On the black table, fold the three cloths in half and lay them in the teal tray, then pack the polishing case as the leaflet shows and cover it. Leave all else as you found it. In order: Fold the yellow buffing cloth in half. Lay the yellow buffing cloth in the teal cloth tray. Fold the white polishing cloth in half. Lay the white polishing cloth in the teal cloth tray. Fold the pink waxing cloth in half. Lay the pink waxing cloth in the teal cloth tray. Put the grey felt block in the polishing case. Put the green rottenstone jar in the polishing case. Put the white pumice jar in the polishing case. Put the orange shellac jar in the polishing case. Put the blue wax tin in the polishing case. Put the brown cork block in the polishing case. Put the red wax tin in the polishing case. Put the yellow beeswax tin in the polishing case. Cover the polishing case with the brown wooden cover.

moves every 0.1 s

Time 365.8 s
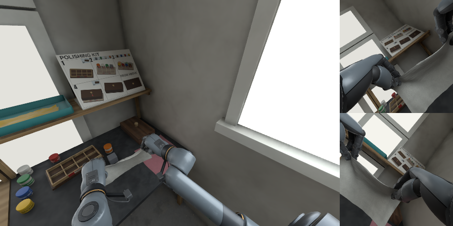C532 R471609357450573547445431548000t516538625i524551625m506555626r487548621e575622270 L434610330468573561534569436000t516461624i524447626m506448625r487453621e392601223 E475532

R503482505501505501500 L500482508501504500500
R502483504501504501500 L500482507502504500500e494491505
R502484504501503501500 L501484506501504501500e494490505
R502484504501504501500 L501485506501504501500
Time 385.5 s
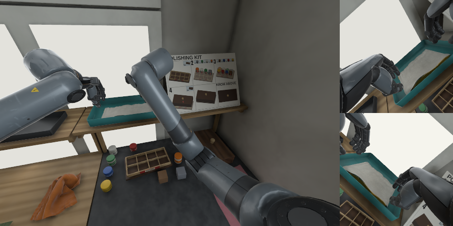C532 R473556380490597522458476588023t517527623i525567625m506566624r486566621e529590320 L430556368498597524509524403023t517473624i525434625m506433625r486433621e390548259 E475532

R500500500
hold
R501501494t500494500i501506500m500506500r499506500 L501501494t500506500i501494500m500495500r500495500
R504505484501500501500t500488500i501511500m500512500r499511500 L503505485501500500500t500511500i501489500m500489500r499489500
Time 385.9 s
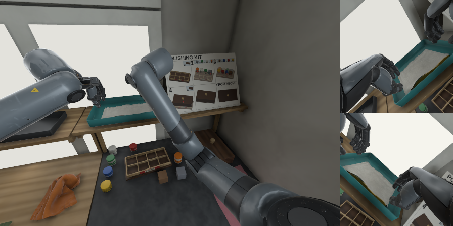C532 R473556379490597522458476588026t517526623i525568625m506568624r486568621e529591319 L430556367498597524509524403025t517474624i525432625m506432625r486432621e390548258 E475532

R506509476t500484500i501515500m500516500r499512500 L505509478t500516500i501485500m500485500r499488500
R506512471501500501500t500483500i502517500m500517500r499514500 L506512474501500500500t500517500i502483500m500483500r499486500e488505482
R507513470t500482500i502517500m500517500r499517500 L506513472502500501500t500518500i502483500m500483500r499484500
R507515469501500500500t500482500i502516500m500517500r498517500 L507516471t500517500i502483500m500482500r498483500
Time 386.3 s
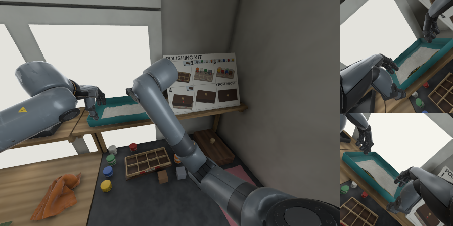C532 R476561368488596524459474587067t517505623i527589625m506589624r484586621e531599314 L432561357497596527509527404066t517494624i527411625m506412625r484414621e385551250 E475532

R506518470501500500500t500484499i501514499m500517500r498520500 L507518472t500517498i502484499m500483499r498480500
R506520472t500488498i501509499m500512500 L506520472500500500500t500513498i501489499m500487500r499488500
R506522476500500500500i501507499 L505522474i501494499m500493500r499492499
R504524482r500503499e516518483 L504524476m500497500
